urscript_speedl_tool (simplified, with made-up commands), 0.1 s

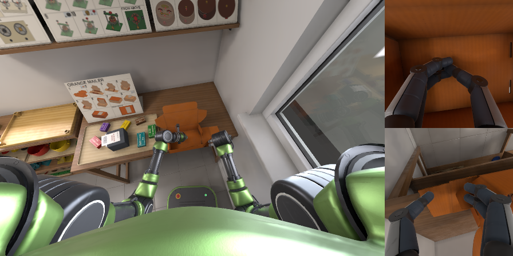R 158 800 347, -23 93 27, -96 -18 -20, 56, tips 0 -37 145, 12 36 146, -12 36 147. L -77 828 397, 3 92 39, 100 -4 3, 0, tips 0 0 142, 12 -2 144, -12 0 140. Base. Head -2 60. Camera 1665, 0 87 50, 100 0 0

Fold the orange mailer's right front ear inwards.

right: speedl(in_tool([-0.107, 0.102, 0.051, -0.44, -0.17, 0.13]), a=5)
right: rq_move(144)
right: set_thumb([0.000, 0.000, 0.000])
right: set_index([0.000, 0.000, 0.000])
right: set_middle([0.000, 0.000, 0.000])
left: speedl(in_tool([0.000, 0.000, 0.000, 0.00, 0.00, 0.00]), a=5)
left: rq_move(255)
left: set_thumb([0.000, 0.000, 0.000])
left: set_index([0.000, 0.000, 0.000])
left: set_middle([0.000, 0.000, 0.000])
set_base([0.000, 0.000, 0.00])
set_head([0.00, 0.00])
